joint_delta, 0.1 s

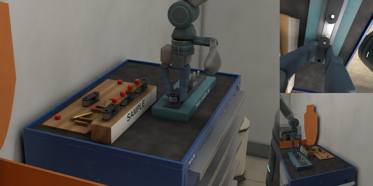R joints 3 19 126 0 34 -89, 447 -23 53, 0 0 -100, -100 9 0, 21. Torso joints 253. Base. Camera 177 1174 558, 29 -88 -38, -95 -32 1

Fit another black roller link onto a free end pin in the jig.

R500505504500491500479 B500500500
